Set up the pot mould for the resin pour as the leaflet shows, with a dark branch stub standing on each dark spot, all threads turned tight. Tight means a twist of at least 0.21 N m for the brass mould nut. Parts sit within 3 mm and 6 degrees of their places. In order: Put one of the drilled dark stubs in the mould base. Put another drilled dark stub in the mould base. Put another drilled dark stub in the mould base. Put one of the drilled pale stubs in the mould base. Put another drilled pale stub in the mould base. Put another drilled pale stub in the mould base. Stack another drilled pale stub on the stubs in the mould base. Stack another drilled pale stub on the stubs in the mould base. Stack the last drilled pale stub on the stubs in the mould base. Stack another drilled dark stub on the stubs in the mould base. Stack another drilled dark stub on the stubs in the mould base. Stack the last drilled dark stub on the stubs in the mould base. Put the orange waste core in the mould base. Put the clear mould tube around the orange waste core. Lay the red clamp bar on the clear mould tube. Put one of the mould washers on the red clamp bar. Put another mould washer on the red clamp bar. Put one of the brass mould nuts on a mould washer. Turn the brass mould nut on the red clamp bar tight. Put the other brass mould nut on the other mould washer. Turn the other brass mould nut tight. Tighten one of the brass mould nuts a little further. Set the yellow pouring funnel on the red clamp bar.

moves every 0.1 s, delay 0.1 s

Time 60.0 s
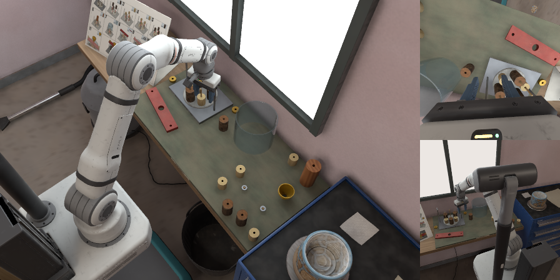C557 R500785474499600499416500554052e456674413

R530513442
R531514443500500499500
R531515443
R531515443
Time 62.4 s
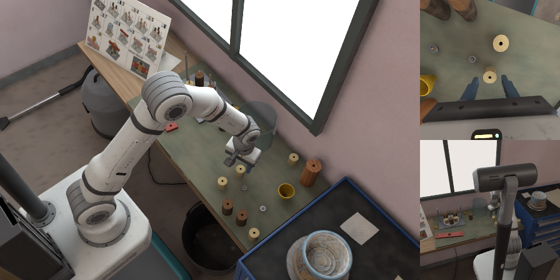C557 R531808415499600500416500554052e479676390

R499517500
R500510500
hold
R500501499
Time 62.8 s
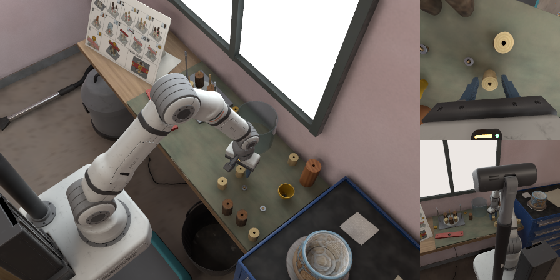C557 R531814415499600500416499554052e483680391

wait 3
R500500500500500500494
hold
hold
R500499500500500500494
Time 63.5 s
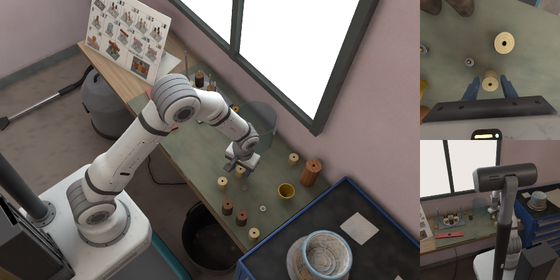C557 R531814415499600500416500554046e483680391

hold
R500500500500500500494
hold
R499500500500500500494
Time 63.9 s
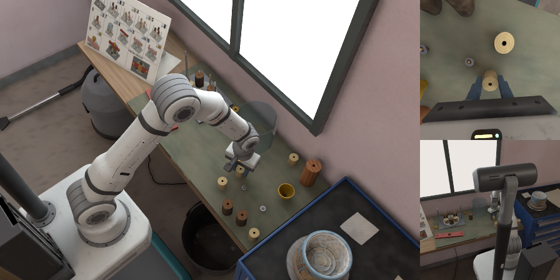C557 R531814415499600500416500554034e483680391

hold
R500500500500500500494
R501494501
R502483502
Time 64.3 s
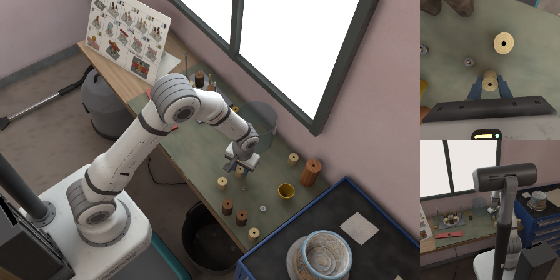C557 R531814415499600500416500554033e483680392

R501468508500499500500
R500455517500497500500
R494448527500493500500
R485447536500487500500
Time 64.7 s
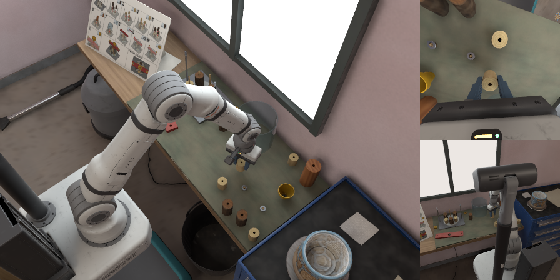C557 R531803418499600500415500553033e477675390

R477451542500483500500
R473455547500481500500
R473461550500480501500
R473465553500479501500
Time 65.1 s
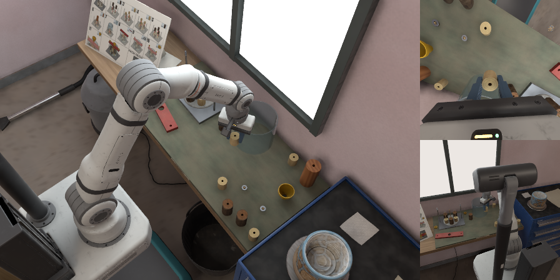C557 R524783434500600499406500534033e464668392

R474469556500478501500
R475472559501478500500
R477476561501478500500
R479480563501477500500
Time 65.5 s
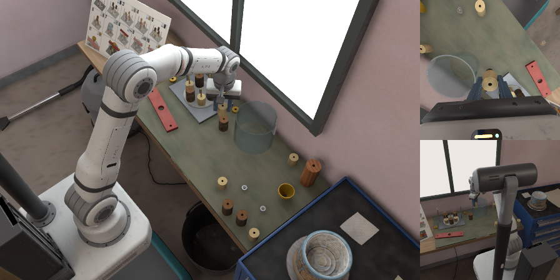C557 R514770456500600499400500505033e457667399

R482484565500477500500
R485489567500477500500
R488496568501478501500
R492503568501478501500
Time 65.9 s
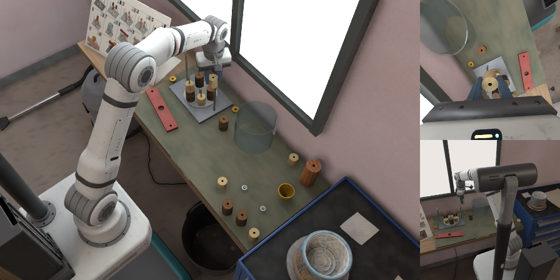C557 R507763482500600498404500473033e456673412

R496513564501480500500
R500524556501482500500
R502535540501488500500
R503542521501494500500
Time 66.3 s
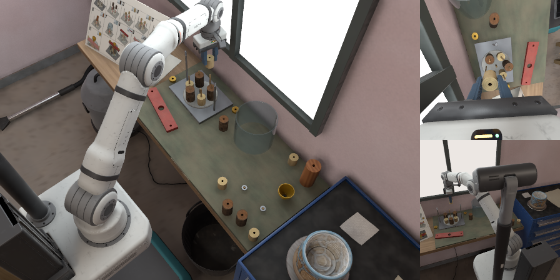C557 R505766505499600499414499450033e460690429

R503539507
R501529500
R501516500
R500507499
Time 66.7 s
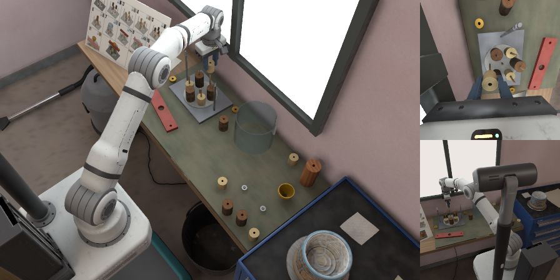C557 R506782513499600499418499443033e462700435

hold
hold
hold
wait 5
R500505500
